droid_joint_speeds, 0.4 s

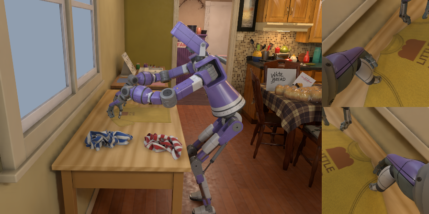R joints 90 29 -61 69 56 -56 10, 674 -128 830, 0 0 -100, 91 42 0, 35, tips 15 22 124, 21 72 125, 4 73 125, -12 75 122. L joints 88 28 -58 69 54 -57 8, 675 131 831, 0 0 -100, -91 42 0, 33, tips 15 -23 124, 21 -71 125, 4 -72 125, -12 -75 122. Torso joints 391. Base. Camera 407 1866 1450, -2 -95 -30, -100 1 2

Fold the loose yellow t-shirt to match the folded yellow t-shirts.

[-0.01, -0.01, 0.00, -0.02, -0.01, 0.02, -0.01, 0.59, 0.000, 0.000, 0.000, 0.000, 0.003, 0.000, 0.000, 0.000, 0.000, 0.000, 0.000, 0.000, -0.02, -0.01, 0.00, -0.03, -0.01, 0.03, -0.01, 0.59, 0.000, 0.000, 0.000, 0.000, 0.000, 0.000, 0.000, 0.000, 0.000, 0.000, 0.000, 0.000, 0.000, 0.000, 0.000, 0.000]
